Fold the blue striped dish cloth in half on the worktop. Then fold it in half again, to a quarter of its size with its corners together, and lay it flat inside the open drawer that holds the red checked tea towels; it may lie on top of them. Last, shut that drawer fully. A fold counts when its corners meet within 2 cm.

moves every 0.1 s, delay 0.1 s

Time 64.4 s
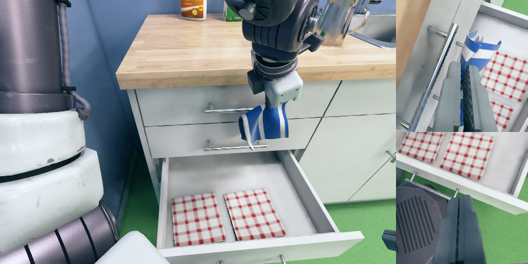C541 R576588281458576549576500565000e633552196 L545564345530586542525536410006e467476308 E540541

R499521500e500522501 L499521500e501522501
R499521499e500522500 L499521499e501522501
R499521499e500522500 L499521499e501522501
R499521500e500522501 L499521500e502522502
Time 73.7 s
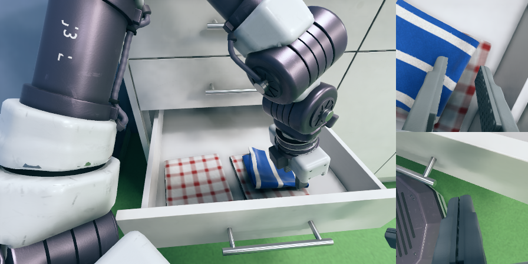C541 R576586281458576549576500565000e633552196 L556592313534594511525502403036e485484315 E540541

L504463510509499503500e495495494
L505464515513499505538e505494489
L506465517515499506500e512494486
L506466516514499505531e514492482
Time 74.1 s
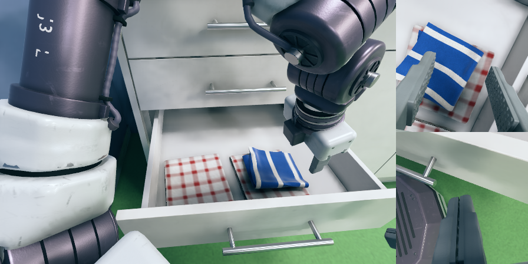C541 R576586281458576549576500565000e633552196 L558576318529593524525517405063e482482313 E540541

L505472513512499504500e512492481
L503480510509499503500e510496486
L501489506505500502500e507499494
hold
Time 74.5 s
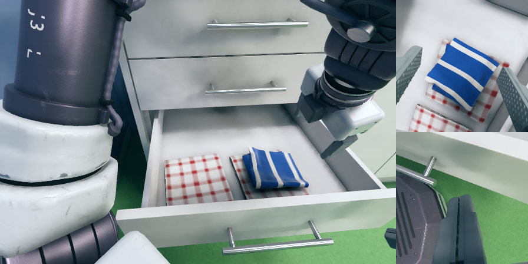C541 R576586281458576549576500565000e633552196 L560566323523590538525532409090e487479306 E540541

hold
hold
L494508506502499502485
L487518513503497505460
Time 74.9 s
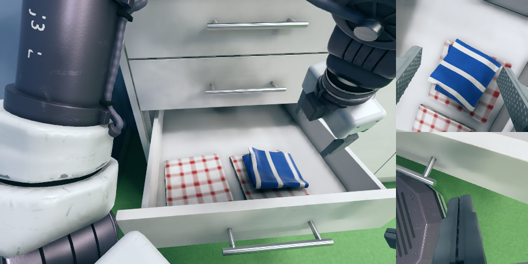C541 R576586281458576549576500565000e633552196 L560566323523589539525533409090e487479305 E540541

L480528521505496507460
L475534526507495509460
L472538528507495511460
L473538528507495511460
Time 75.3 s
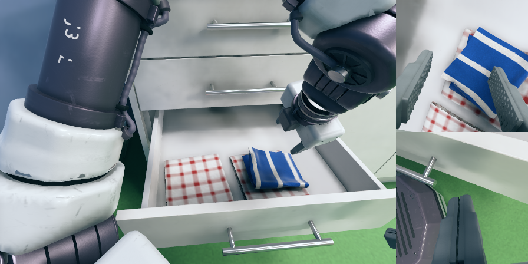C541 R576586281458576549576500565000e633552196 L551579333509588547526544414061e493482308 E540541

L477534523506495509460
L482528516505496507460
L487521509503498504461
L492518504
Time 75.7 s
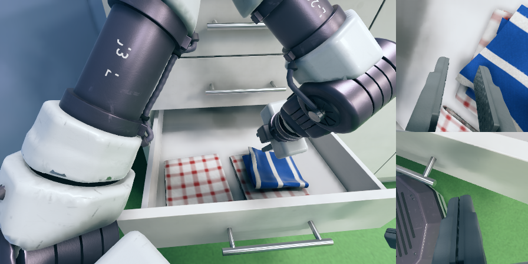C541 R576586281458576549576500565000e633552196 L543593341495584554525553419025e502490312 E540541

L495517501
L496517499
L495513498
L493507497
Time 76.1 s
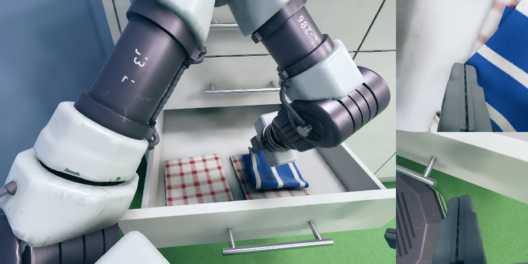C542 R576586281458576549576500565000e633552196 L541600342495584554525554419000e506495315 E540541

L492503496
L492500496
L491499495
L491498495
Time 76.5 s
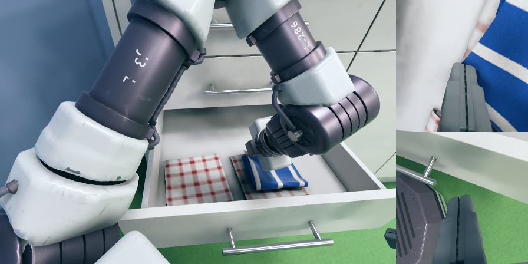C541 R576586281458576549576500565000e633552196 L538601340495584554525554419000e506495316 E540541

L493494496
L495488496
L496481496
L497475496
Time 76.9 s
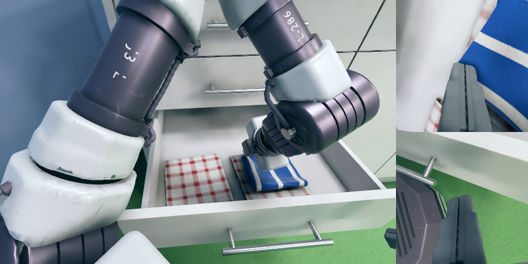C542 R576586281458576549576500565000e633552196 L535598338495584554525554419000e503493315 E540541

L498470495500500499500
L498465493499501498500
L498458489498501497500e468477485
L498452486497502497500e463476481
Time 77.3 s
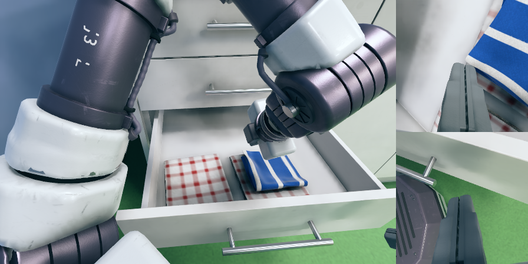C542 R576586281458576549576500565000e633552196 L535585336497584553525552418000e495485311 E540541

L498450484497502497500e463478481
L497452485497502497500e465483483
L498461489498501497500e474488486
L498471492498501498500
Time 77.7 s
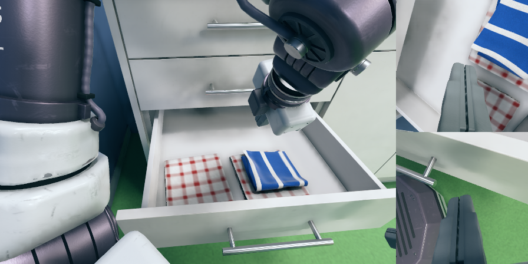C541 R576586281458576549576500565000e633552196 L534564329503587550525548416000e479476303 E540541

L499485496
L499495498
hold
hold
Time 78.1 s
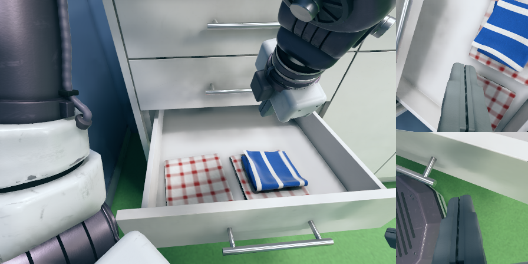C541 R576586281458576549576500565000e633552196 L534559328504587549525546415000e474474300 E540541

L501510505501499500500
L503522510501499501500
L505536516502499503500
L505544519502498503500
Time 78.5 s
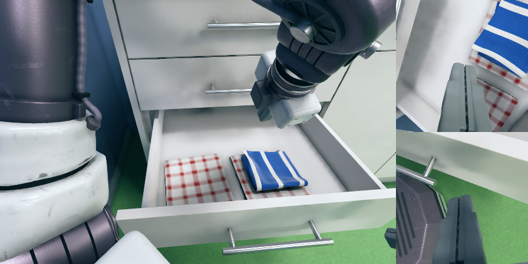C541 R576586281458576549576500565000e633552197 L535563330503587550525547416000e477475302 E540541

L506549521503498503500e540522520
L506548522503498503500e540525518
L505541518503499502500e535525516
L504535513502499502500e527523514
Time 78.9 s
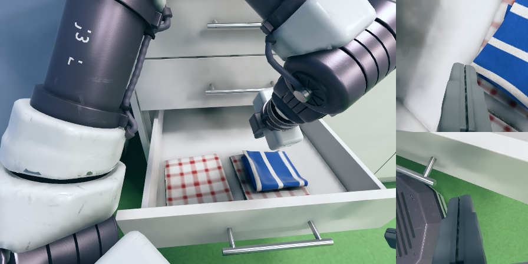C541 R576586281458576549576500565000e633552196 L538585339496585553525552418000e493484310 E540541

L502527508e520518510
L500521504
L499517502
L498517500
